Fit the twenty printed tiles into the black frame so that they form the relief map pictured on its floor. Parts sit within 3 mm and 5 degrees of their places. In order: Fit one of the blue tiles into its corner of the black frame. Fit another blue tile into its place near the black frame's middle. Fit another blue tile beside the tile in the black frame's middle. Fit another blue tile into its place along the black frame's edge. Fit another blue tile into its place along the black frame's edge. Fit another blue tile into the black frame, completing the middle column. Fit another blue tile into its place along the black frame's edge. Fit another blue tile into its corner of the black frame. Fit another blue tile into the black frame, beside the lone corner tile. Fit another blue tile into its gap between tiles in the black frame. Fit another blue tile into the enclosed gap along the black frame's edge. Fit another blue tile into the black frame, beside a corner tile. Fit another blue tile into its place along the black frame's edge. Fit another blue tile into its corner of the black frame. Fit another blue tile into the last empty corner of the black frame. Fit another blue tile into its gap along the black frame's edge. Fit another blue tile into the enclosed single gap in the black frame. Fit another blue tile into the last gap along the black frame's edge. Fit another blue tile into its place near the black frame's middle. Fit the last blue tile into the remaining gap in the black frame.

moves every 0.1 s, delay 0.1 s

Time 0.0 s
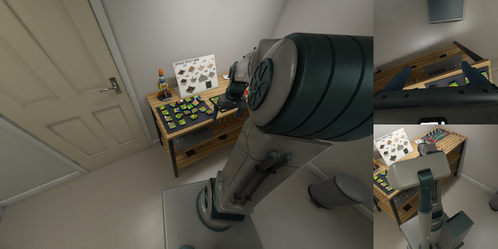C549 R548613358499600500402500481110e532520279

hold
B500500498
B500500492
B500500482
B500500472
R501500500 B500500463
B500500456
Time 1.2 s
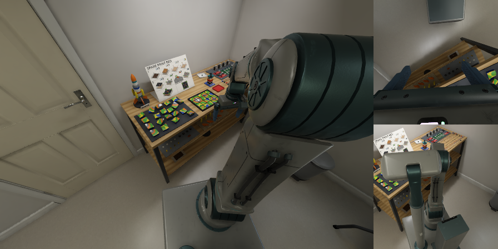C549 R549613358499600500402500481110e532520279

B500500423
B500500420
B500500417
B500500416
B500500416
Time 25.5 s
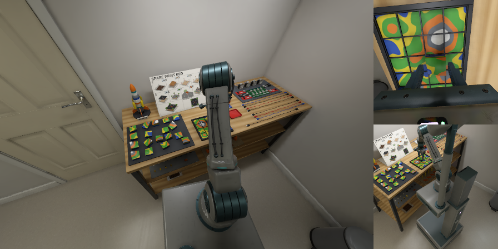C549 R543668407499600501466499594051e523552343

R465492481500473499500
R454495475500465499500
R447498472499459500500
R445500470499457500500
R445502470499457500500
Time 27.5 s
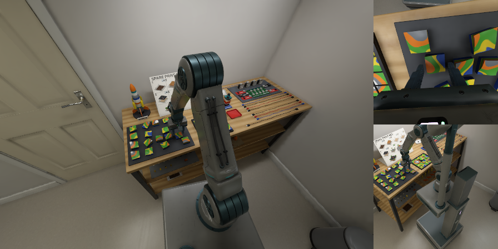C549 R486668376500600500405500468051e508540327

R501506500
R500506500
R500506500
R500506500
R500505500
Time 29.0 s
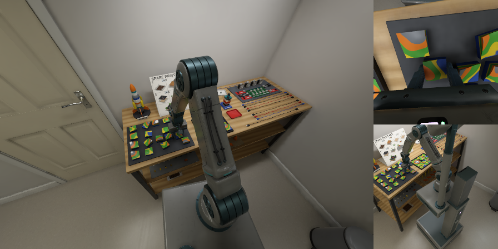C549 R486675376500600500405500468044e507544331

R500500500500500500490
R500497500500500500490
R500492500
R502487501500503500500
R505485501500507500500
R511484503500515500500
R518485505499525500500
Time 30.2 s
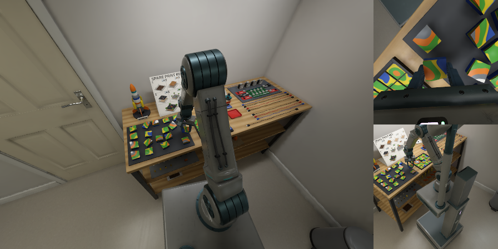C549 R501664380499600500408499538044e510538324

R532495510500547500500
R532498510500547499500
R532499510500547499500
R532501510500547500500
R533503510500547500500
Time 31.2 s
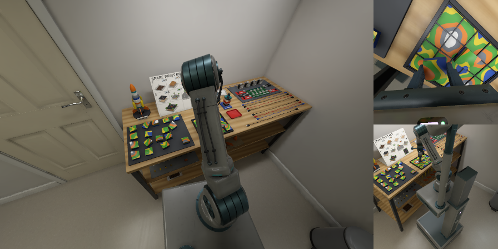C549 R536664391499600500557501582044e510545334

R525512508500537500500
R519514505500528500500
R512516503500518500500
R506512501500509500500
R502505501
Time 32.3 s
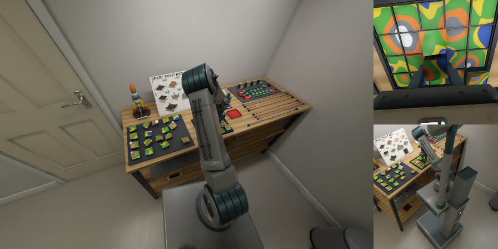C549 R549673395498600500595501532044e510555343

R500504503
R500505500
R500505500
R500503500
hold
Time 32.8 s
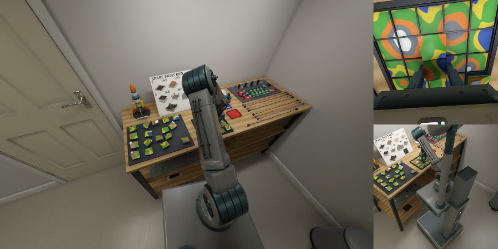C549 R548675397499600501595501531044e510557345

hold
R500500500500500499511
hold
hold
hold
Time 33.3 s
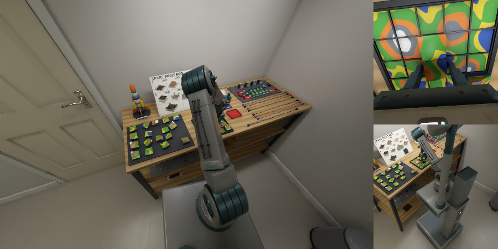C549 R548675397500600500595500531055e510557345

R500494500
R500482500
R498475499500497500500
R494475497500493500500
R486480493500485500500
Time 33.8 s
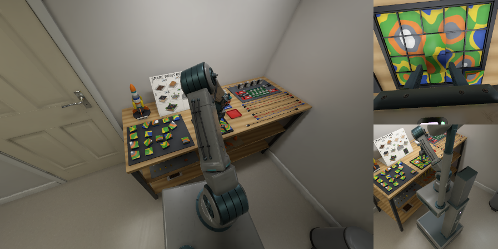C549 R548667396499600501594500534055e509554342

R477484490500474500500
R469488486500464500500
R462492482500456500500
R457495480500451500500
R456497479500449500500
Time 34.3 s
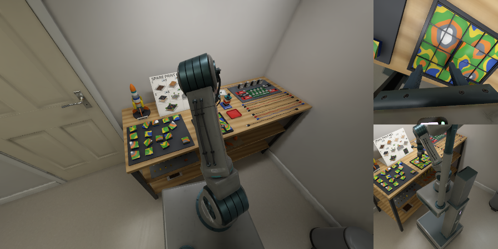C549 R532661389499600501556500583055e508543331

R456499479499450500500
R456501479499450500500
R456503480500450500500
R456505480500450500500
R457506479499450500500
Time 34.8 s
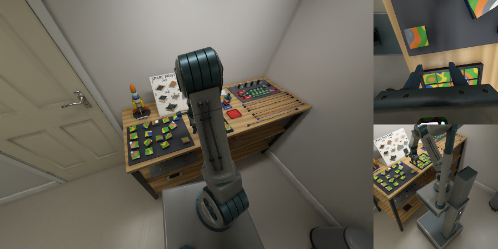C549 R510661379500600501474499597055e507537321

R457507479499450500500
R456507479500450500500
R456507480500450500500
R456508479499450500500
R456508480499450500500
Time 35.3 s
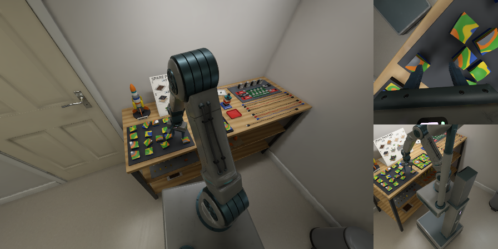C549 R484665367500600500403500526055e503536318

R459506481500453501500
R466505483500460501500
R475504487499470500500
R483503492499480500500
R490502496500489500500
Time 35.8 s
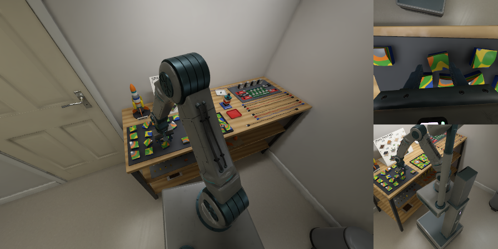C549 R466668358500600500411500454055e499538318

hold
hold
hold
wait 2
R502501499500499500500
R503502499500498500500
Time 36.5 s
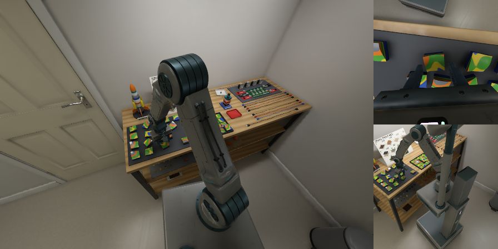C549 R464668357500600500414500448055e498539319

R503504499
R501505500
R500506500
R500506500
R500506500
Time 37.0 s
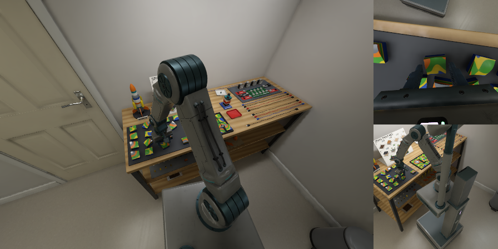C549 R465671357500600500415500447055e497539320

R500505500
R500505500
R500504500
hold
hold
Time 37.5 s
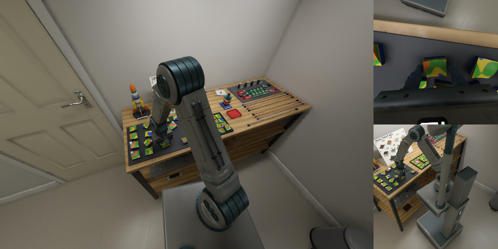C549 R465673357500600500415500447055e496541321

R500499500500500500460
R500500500500500500460
R500500500500500501460
R501500500500500500490
R501500500500500500490
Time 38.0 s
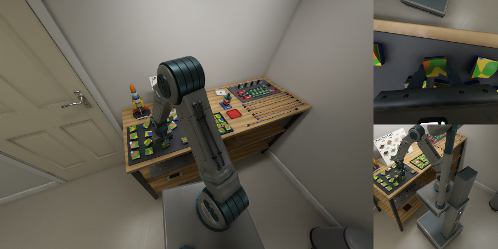C549 R465673357500600500415500447044e496541321

R500493500500500500490
R500484500
R504478503
R509476507
R518478516500502500500
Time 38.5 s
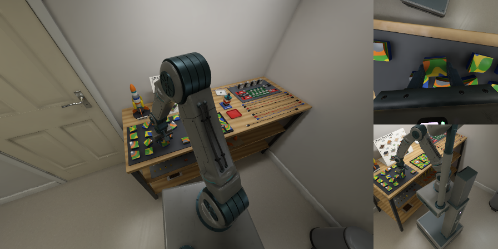C549 R466666358500600500415500447044e499538318

R528482524500503500500
R539486533500503500500
R547489539500504500500
R551491542500505500500
R551494542500505500500
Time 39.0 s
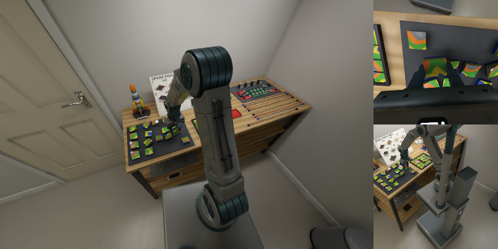C549 R483658372500600500413500451044e510535319

R551498543500505500500
R551501543501505500500
R551503543501505500500
R551504542501505500500
R551506542500504500500
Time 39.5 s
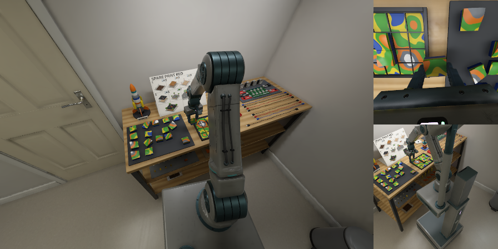C549 R513657397499600500408499461044e523540330

R550508542500504500500
R546510538501504500500
R539512532501504500500
R528513524501503500500
R518514515
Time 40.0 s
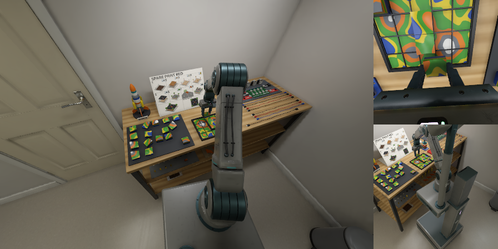C549 R537663417499600501405499467044e534553344

R508514507
R503514502
R500511500500501500500
R500508500
R499504500
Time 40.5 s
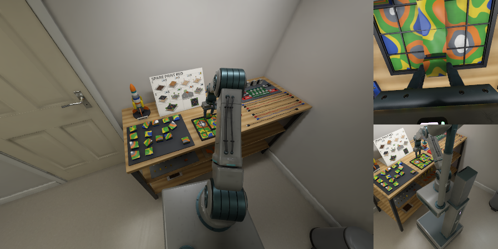C549 R541670420499600501405499469044e537559349

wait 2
R500500500
hold
R500500498
R501501496
R501501494499500499500
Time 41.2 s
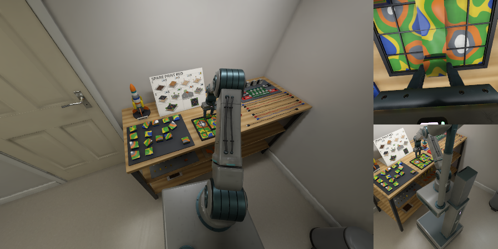C549 R541671420499600501405499469044e537560349

R501501495
R500503497
R500505499
R500506500
R500505500
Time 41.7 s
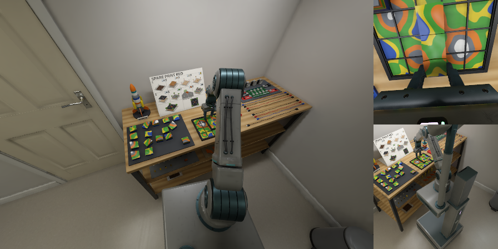C549 R541672418499600500405499469044e536560349

hold
hold
R500501500500500500511
hold
hold
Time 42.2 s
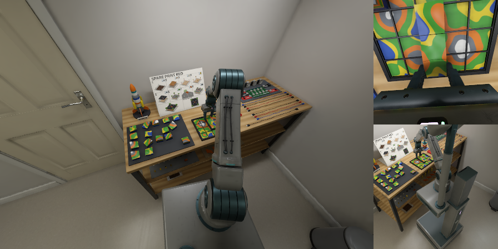C549 R541673418500600500405500469044e536560349

hold
R500495500
R500485500
R498479498500501500500
R495480493500505500500
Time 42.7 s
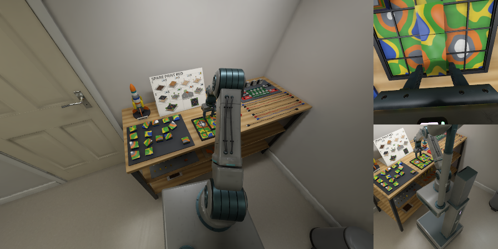C549 R541671418499600500405500469055e536559348

R488486485500512500500
R480490475500521500500
R472494465500529500500
R464497457500536500500
R460499452499541500500
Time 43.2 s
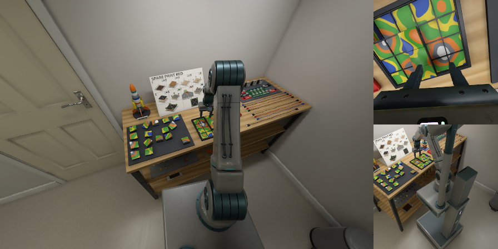C549 R533664407499600501400499498055e529549340

R459501450499542500500
R460504449500542500500
R460505449500542500500
R462505453500540500500
R467505460500535500500
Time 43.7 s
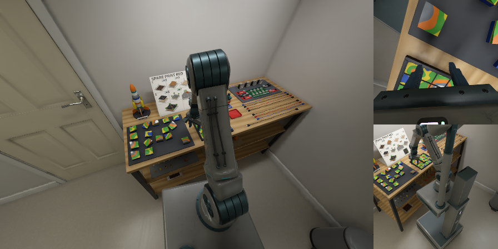C549 R511665380499600500428499569055e511538325

R475505469499527500500
R484504479499517500500
R491503489500509500500
R497501496500504500500
hold
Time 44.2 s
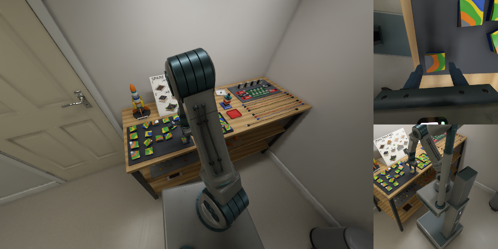C549 R499667366500600500464500593055e501536317

hold
hold
R500502500
R500505500
R500506500500501500500
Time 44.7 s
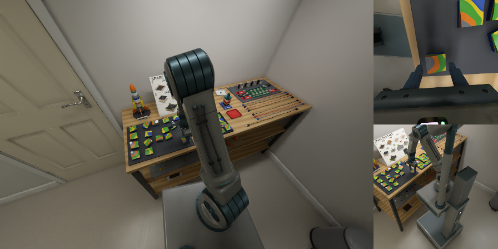C549 R499668365500600500465500594055e501536317

R500506500
R500506500
R500506500
R499505500500501500500
R499505500
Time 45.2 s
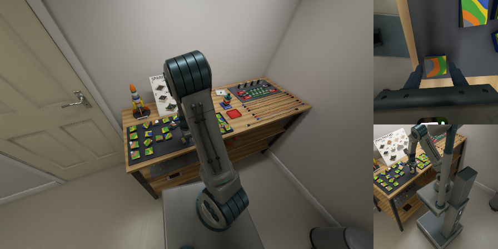C549 R498671365500600500466500594055e500538319

R500506500
R500506500
R500505500
R500503500
hold
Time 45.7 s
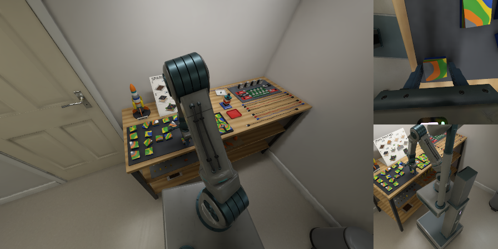C549 R498674365500600500466500594055e500540321

hold
R500500500500500500460
R500500500500500500460
R500500500500500500460
R500500500500500500490
R500500500500500500490
R500498500500500500490
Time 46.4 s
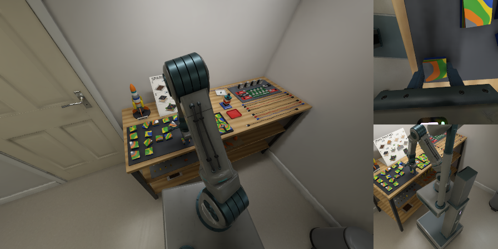C549 R498674365500600500466500594044e499540322

R501494500
R504491503
R508489508
R517488517
R525486525
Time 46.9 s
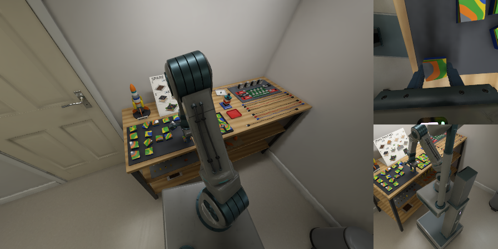C549 R501670368500600500466500594044e501538320

R534487534500501500500
R541488541
R544490543
R544491543
R544493543500500500500
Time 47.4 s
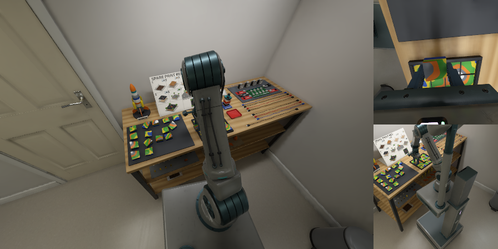C549 R521664388500600500467500594044e510541328

R544494544
R544497544500501500500
R544500543
R539503538
R533505532
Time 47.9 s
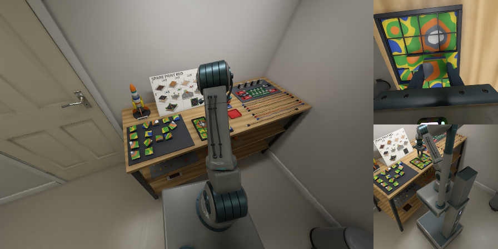C549 R543662409500600499468501595044e521552342

R523508523
R514512514
R506515507
R502516502
R500514500
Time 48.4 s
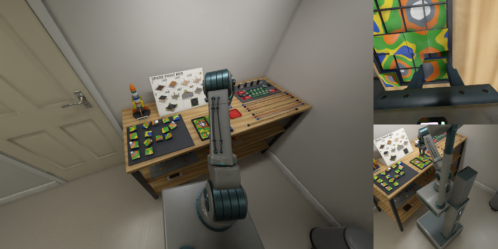C549 R554668420500600500468500595044e528562351

R499511499
R499506500
hold
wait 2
R499500501
R497501502
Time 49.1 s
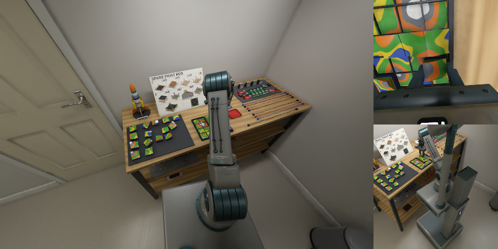C549 R554672420500600500468500595044e528564352

R495502503
R495501503
R496502503501500500500
R499504501
R500506500
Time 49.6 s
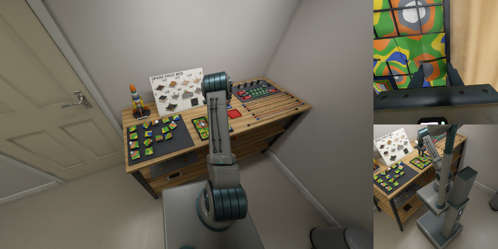C549 R552672422500600500468500595044e527565353

R500504500
R500502500
hold
hold
R500500500
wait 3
R500500500500500500510
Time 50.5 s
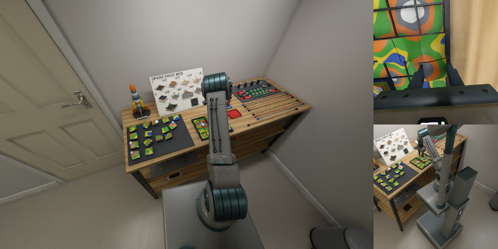C549 R552674422500600501468499595044e528566353

R500500500500500500507
hold
hold
R500498500
R500493500
R500488500
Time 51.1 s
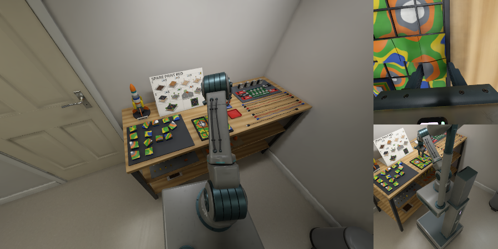C549 R552674422500600501468499595051e527566353

R500484500
R499483499
R494484497500497500500
R485487493500492500500
R472490489500486500500
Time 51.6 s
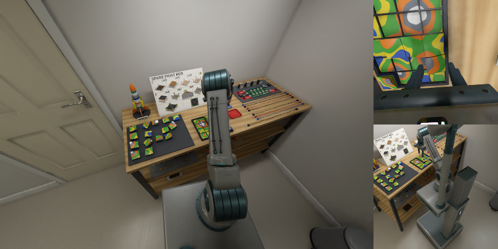C549 R551667422500600501468499595051e527561350

R460493484499480500500
R450495479499474500500
R443497476500470500500
R440499475500469500500
R440501475500469500500
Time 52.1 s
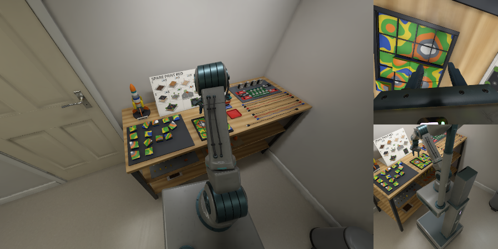C549 R528662412500600500432500573051e518552342

R441503475499469500500
R441504475499469500500
R441505475500469500500
R440506475500470500500
R440508475500470500500
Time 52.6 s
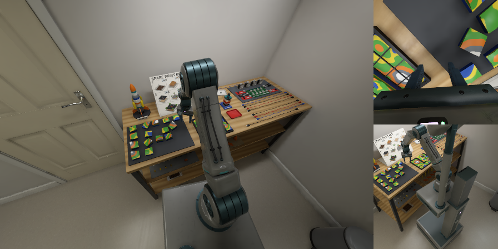C549 R496664399500600500403500523051e508547334

R443509476499470500500
R451508479499474501500
R460507483500480501500
R473507489500486500500
R484506494500492500500
